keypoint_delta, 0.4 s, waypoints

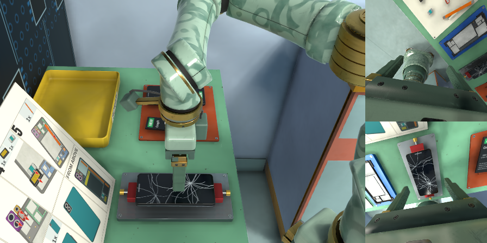R 12 513 447, 1 100 0, -2 0 100, 89. L 176 433 163, 0 100 0, -58 0 81, 110. Base. Camera 612, 3 67 74, 100 -4 0

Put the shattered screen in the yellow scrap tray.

R493561496501499503503500494 L500500500 B500500500
